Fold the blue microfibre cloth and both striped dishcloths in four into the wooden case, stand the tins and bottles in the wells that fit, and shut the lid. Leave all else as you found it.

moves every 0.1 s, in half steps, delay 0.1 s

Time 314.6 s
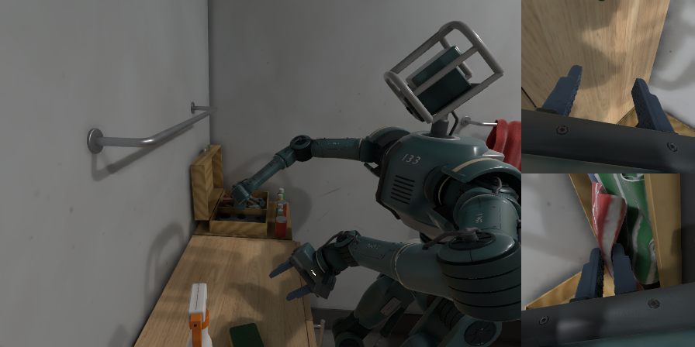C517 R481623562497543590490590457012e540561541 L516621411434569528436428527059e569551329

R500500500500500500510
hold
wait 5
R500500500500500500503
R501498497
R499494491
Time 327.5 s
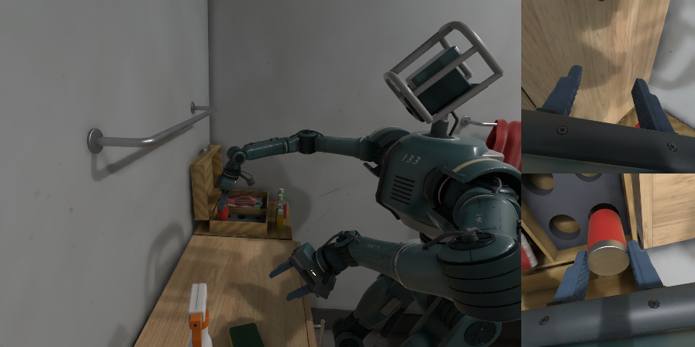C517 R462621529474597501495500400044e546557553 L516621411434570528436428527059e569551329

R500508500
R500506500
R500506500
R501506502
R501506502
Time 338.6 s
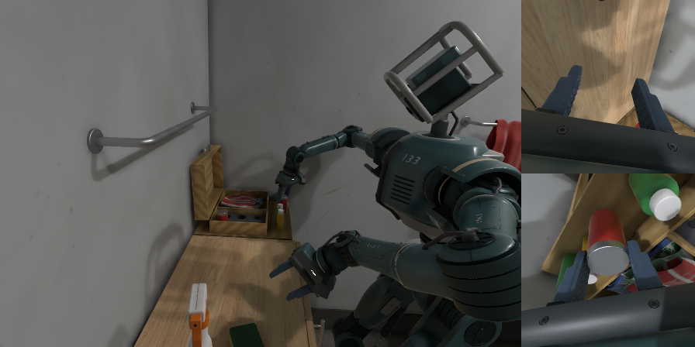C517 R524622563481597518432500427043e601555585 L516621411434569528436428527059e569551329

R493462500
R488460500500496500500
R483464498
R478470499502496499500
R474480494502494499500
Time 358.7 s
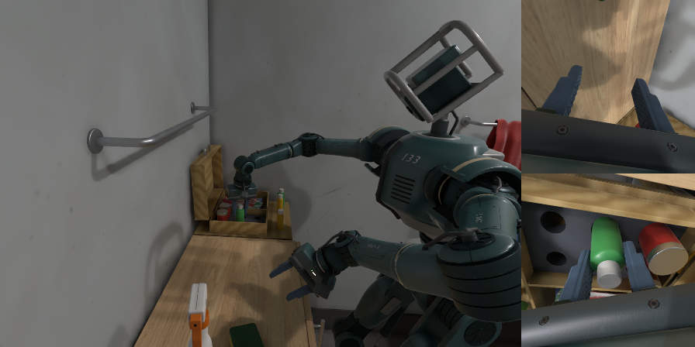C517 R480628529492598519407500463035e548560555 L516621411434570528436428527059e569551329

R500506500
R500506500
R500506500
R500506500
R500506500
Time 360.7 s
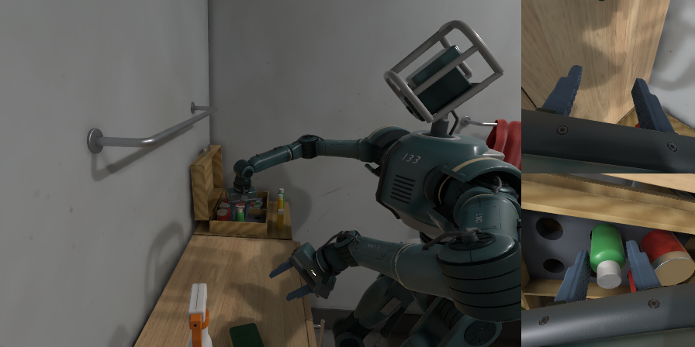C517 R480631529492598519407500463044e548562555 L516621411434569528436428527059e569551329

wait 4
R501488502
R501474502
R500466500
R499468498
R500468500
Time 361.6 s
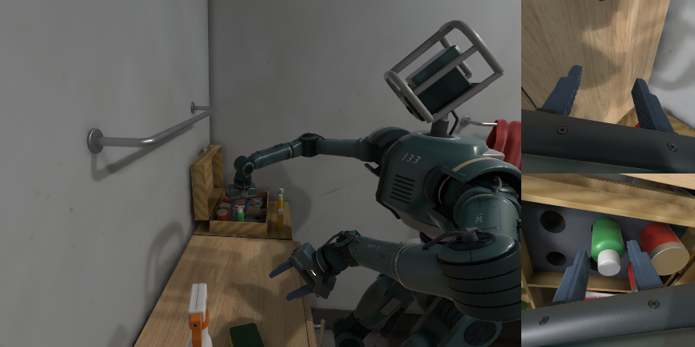C517 R480626529492598519407500463044e549560555 L516621411434569528436428527059e569551329

R500466500500500500503
R503468505
R507470512
R517470525
R526474536
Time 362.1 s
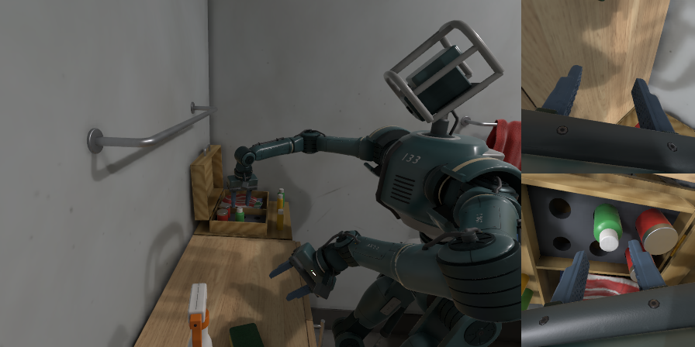C517 R481617531492598519407500463047e551556559 L516621411434569528436428527059e569551329

R531482545502498499500
R531488545501498497503
R530494543
R532496544e538492534
R534498547e540492533
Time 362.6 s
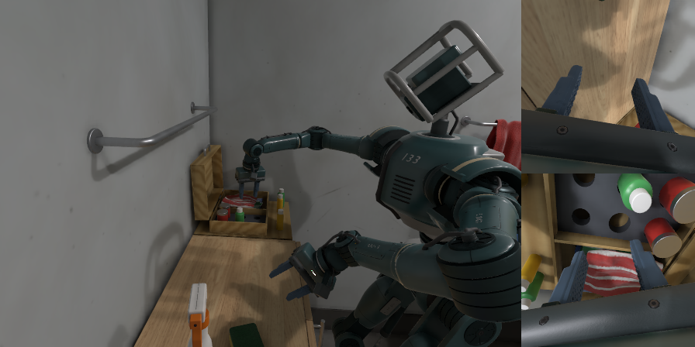C517 R489613543493598519407500462050e561555568 L516621411434569528436428527059e569551329

R534498550e544496532
R534498550e543498531
R535498552
R536498551
R536498551500500500503
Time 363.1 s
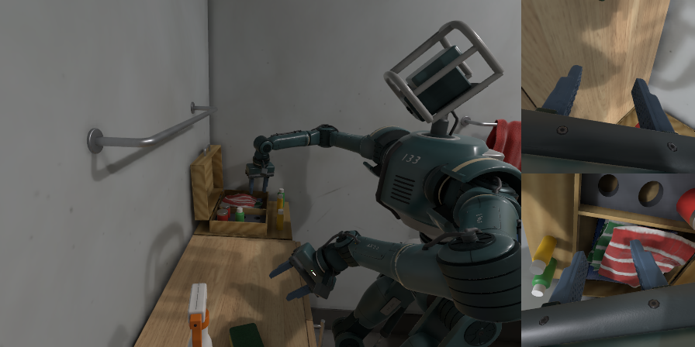C517 R499613556493598519407500462050e573554576 L516621411434569528436428527059e569551329

R536498551
R535498552
R534500550
R534500547
R532500544
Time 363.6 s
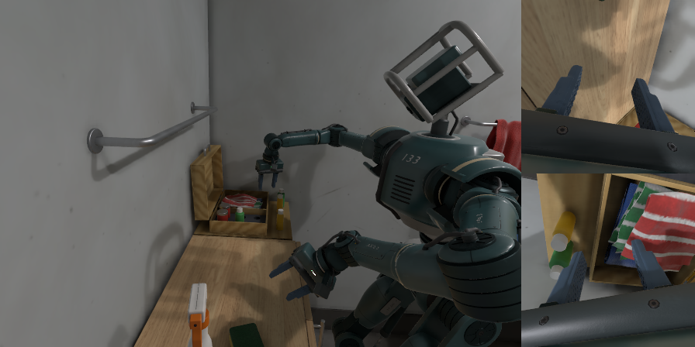C517 R509612570493598519407500462053e586554582 L516621411434569528436428527059e569551329

R530500543
R529500541
R528500540
R526504536
R525508534
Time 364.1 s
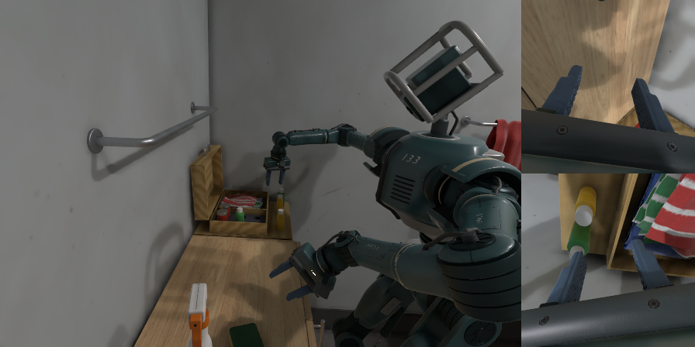C517 R517612581493598519407500462053e596554584 L516621411434569528436428527059e569551329

R523514531
R520518527
R517518525
R516518523
R515518521
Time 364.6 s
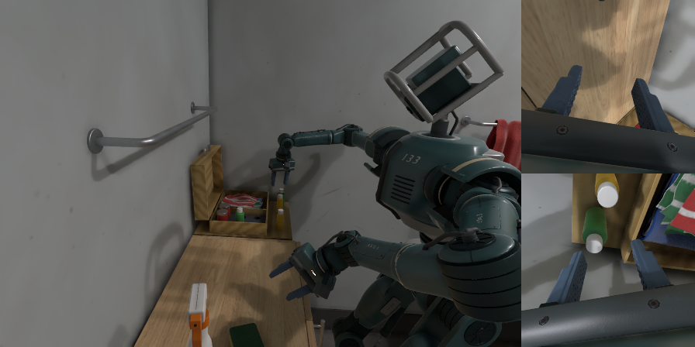C517 R523616589493598519407501462053e601554585 L516621411434569528436428527059e569551329

R513514518
R508508509
hold
hold
hold
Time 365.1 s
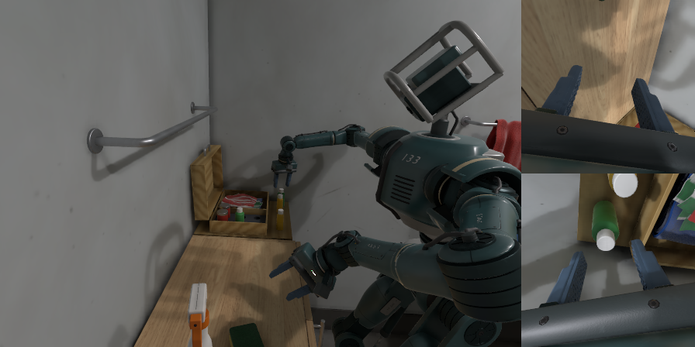C517 R525619592493598519407501462053e603554585 L516621411434569528436428527059e569551329

R500506500500502500500
R500512500
R500518500
R499520498501500502500
R499522498
R500524500
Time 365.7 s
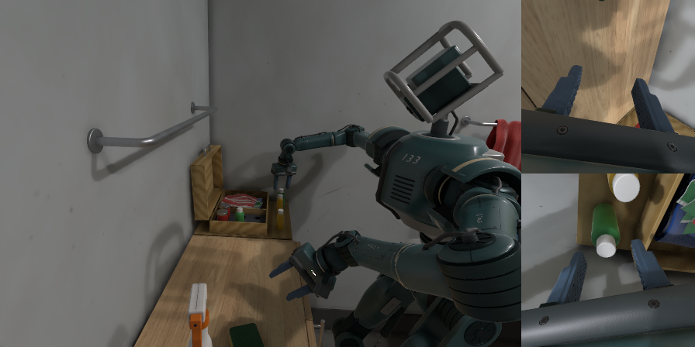C517 R525623592492598520407500463053e602555585 L516621411434569528436428527059e569551329

R500526500
R500526500
R500524500
R500522500
R500518500
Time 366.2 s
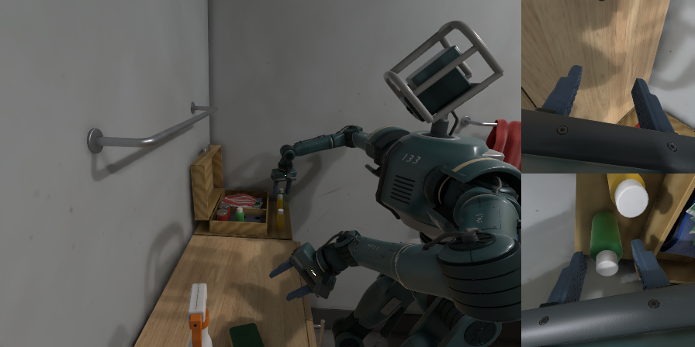C517 R525630592492598520407500463053e601555585 L516621411434569528436428527059e569551329

R500514500498500501500
R500508500
hold
R500500500
hold
R500500500500500500497
hold
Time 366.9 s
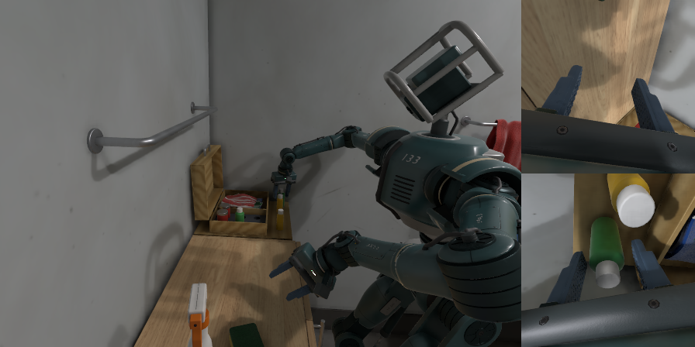C517 R525632592492598519407500463053e601556585 L516621411434569528436428527059e569551329

R500500500500500500497
R500500500500500500497
R500500500500500500497
R500500500500500500497
R500500500500500500497
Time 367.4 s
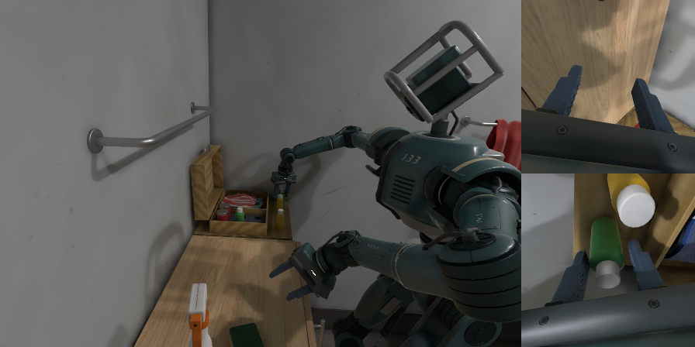C517 R525633592492598519407500463044e601556585 L516621411434569528436428527059e569551329

R500500500500500500497
R500500500500500500497
R500500500500500500497
R500500500500500500497
R500500500500500500497
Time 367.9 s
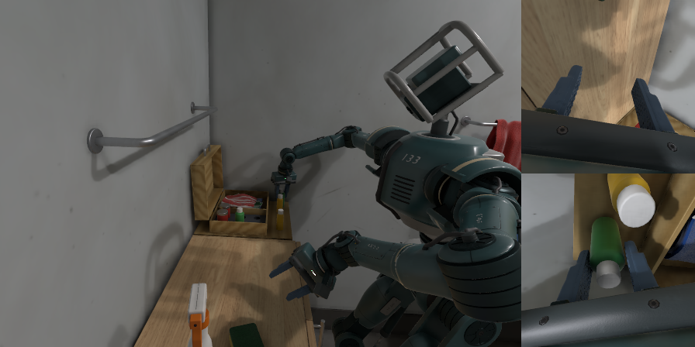C517 R525633592492598519407500463037e601556585 L516621411434569528436428527059e569551329

R500500500500500500497
R500500500500500500497
hold
R500500500500500500497
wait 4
R500490500
R500480500
R500474500
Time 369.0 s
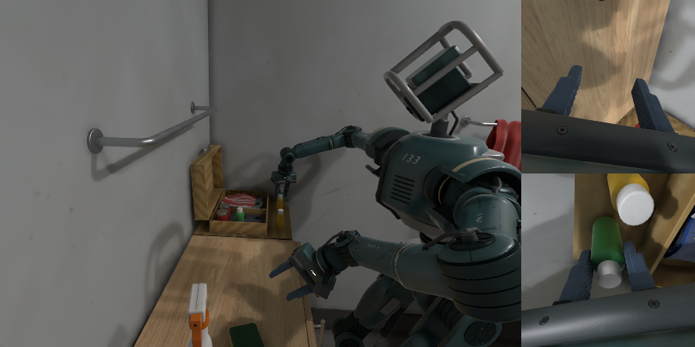C517 R525631592492598519407500463035e601555585 L516621411434570528436428527059e569551329

R500470500
R500468500
R498468501
R497466499
R497464499
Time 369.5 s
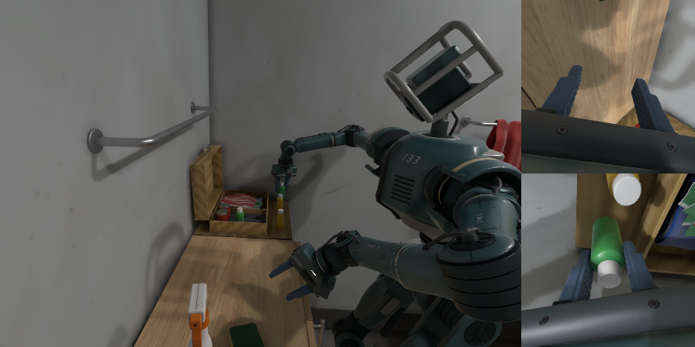C517 R525622592492598519407500463035e603555585 L516621411434569528436428527059e569551329

R492458498
R484456496
R477460492
R473466490502500499500
R471476487
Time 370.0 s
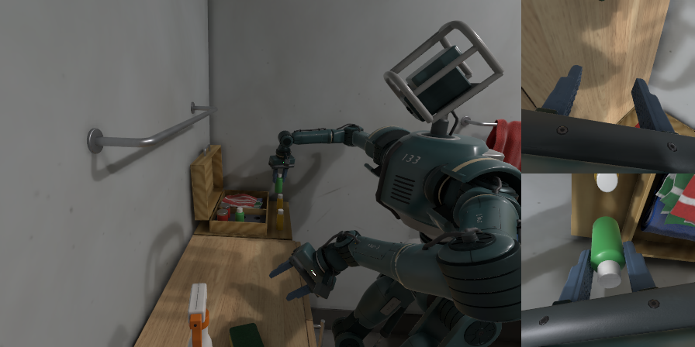C517 R520611591492598519407500463035e599554585 L516621411434569528436428527059e569551329

R471484482
R471488473
R468488465e465492492 Le501500502
R464490458e461492493
R464492454e460496491
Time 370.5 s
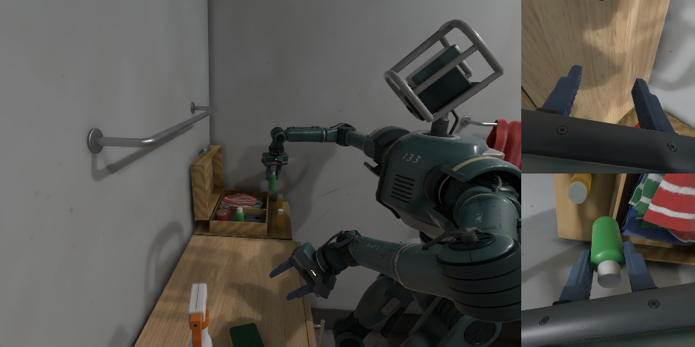C517 R511608583492598520407500463035e590553583 L516621411434569528436428527059e569551329

R463494452e459500489
R462494450e454498485
R463498452e454498485
R464500454e458498483
R466500453e457500481
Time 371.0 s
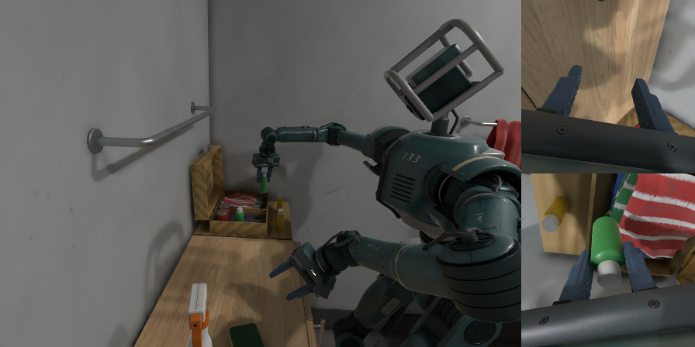C517 R501607570492598520407500463035e578553578 L516621411434569528436428527059e569551329

R467500455e458500480
R467502455e460500479
R467502455e459500477
R469504455e461500476
R470504460e464500477
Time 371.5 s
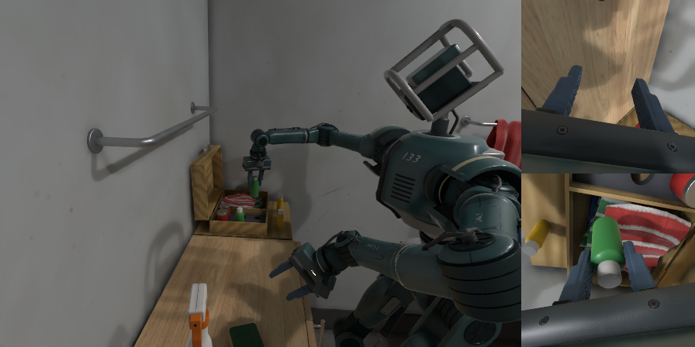C517 R492607557493598520407500463035e566553572 L516621411434570528436428527059e569551329

R471504461e465500476
R473504465e468502477
R474506471e472502479
R476508475e476504479
R475516477e476504479
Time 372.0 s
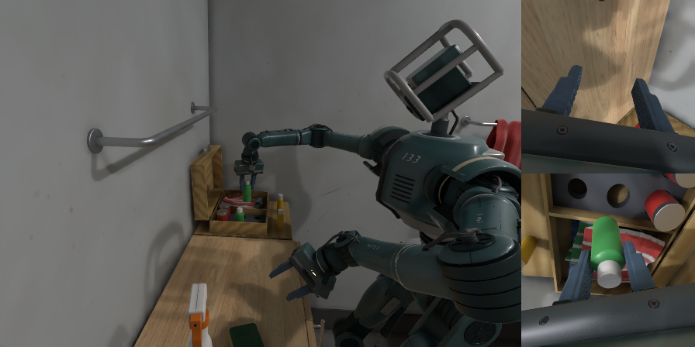C517 R484609548492598519407500463035e558554566 L516621411434569528436428527059e569551329

R477524481
R482528485
R487530489
R494528494
R498526497
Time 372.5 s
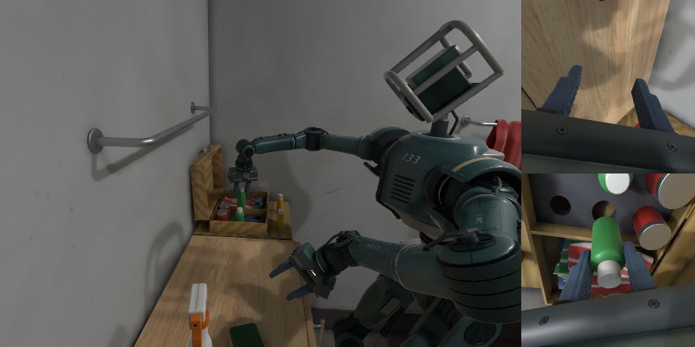C517 R480617545492598520407500463035e554556562 L516621411434569528436428527059e569551329

R499524498
R500522500
R500512500
hold
hold
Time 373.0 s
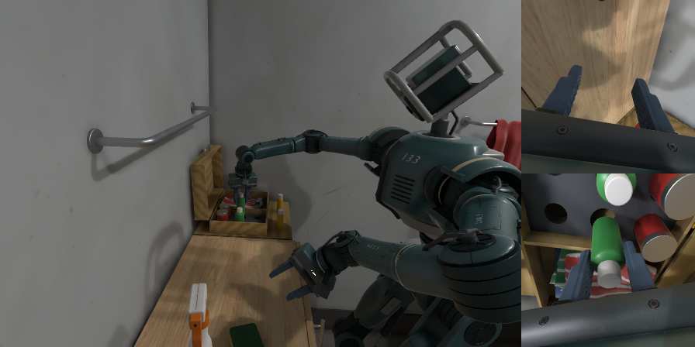C517 R480621544492598520407500463035e553558561 L516621411434569528436428527059e569551329

R500500500
R502504499
R504508500
R504510500
R502510499
R500510500
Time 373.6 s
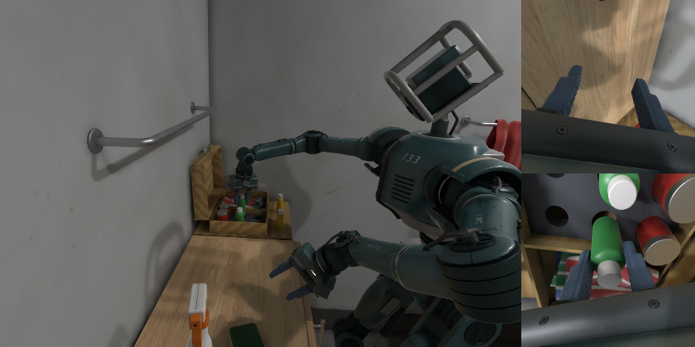C517 R481623544492598520407500463035e554559561 L516621411434569528436428527059e569551329

R500508500
R500506500
R500504500
R500506500
R500506500
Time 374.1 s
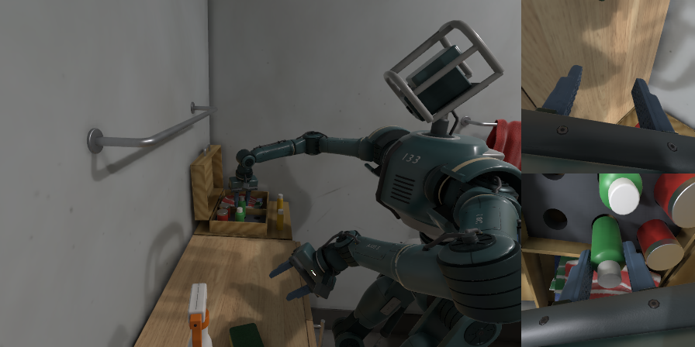C517 R481625544492598520407500463035e554560561 L516621411434569528436428527059e569551329

R500506500
R500506500
R500506500
R500506500
R500506500
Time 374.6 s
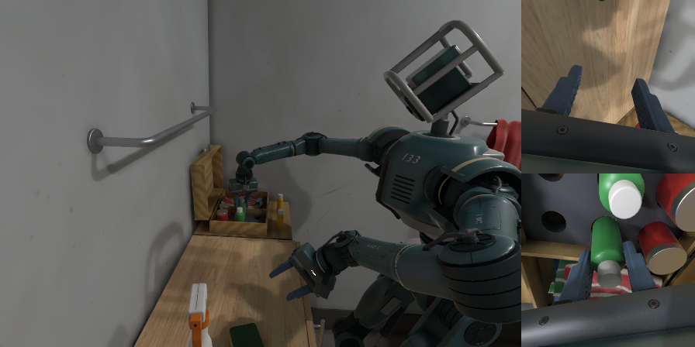C517 R481627544492598520407500463035e553561561 L516621411434569528436428527059e569551329

R500506500
R500506500
R499506498
R499506498
R502506499
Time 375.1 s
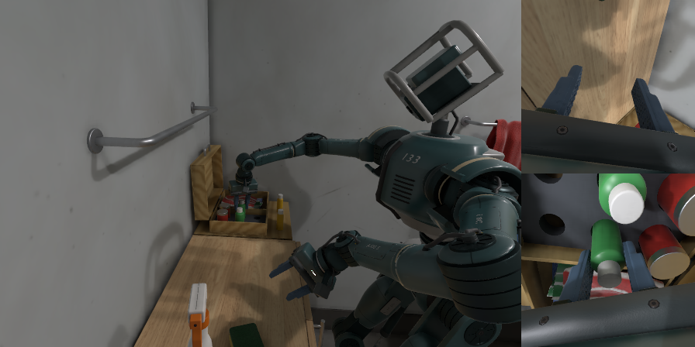C517 R480629544492598520407500463035e553562561 L516621411434569528436428527059e569551329

R502506499
R500506500
R500506500
R500506500
R500508500
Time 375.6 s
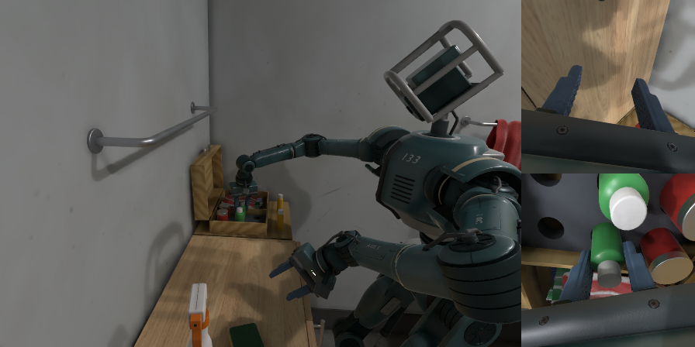C517 R481631544492598520407500463035e553562560 L516621411434569528436428527059e569551329

R500508500
R500500500
hold
hold
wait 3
R500500500500500500508
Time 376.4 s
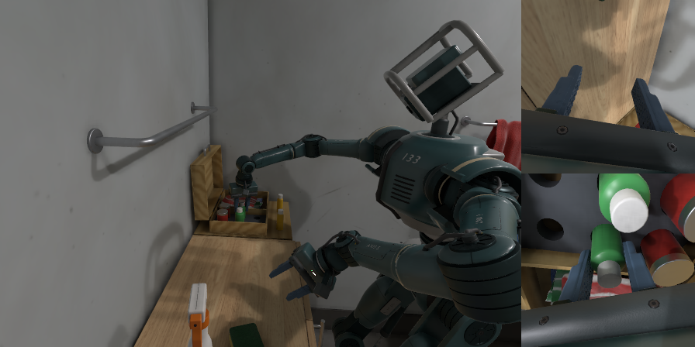C517 R480631544492598520407500463035e553563560 L516621411434569528436428527059e569551329

hold
hold
hold
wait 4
R500488500
R500474500
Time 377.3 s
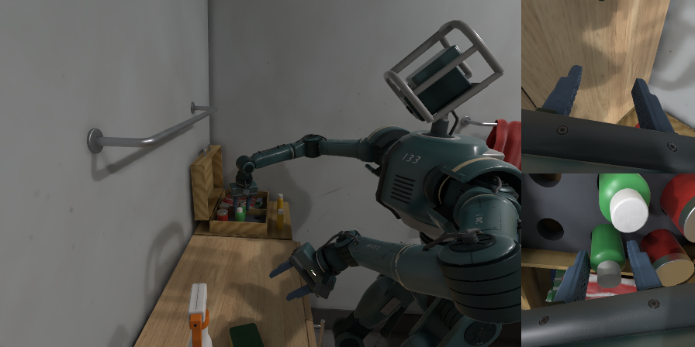C517 R480630544492598520407500463043e553562561 L516621411434569528436428527059e569551329

R500466500
R500464500
R500464500
R503464501
R511464498
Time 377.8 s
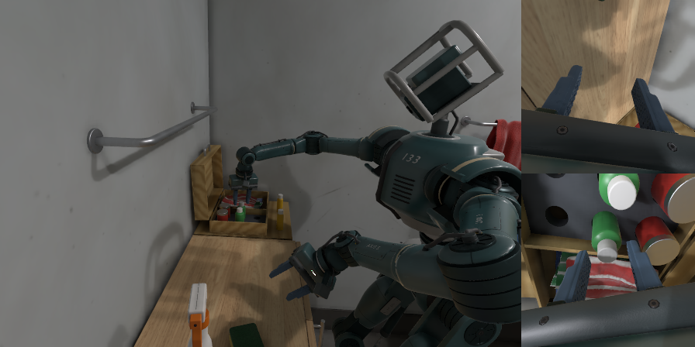C517 R481621544492598520407500463043e554559562 L516621411434569528436428527059e569551329

R523464496
R540470493
R550478490
R555490487
R556496486e531492526
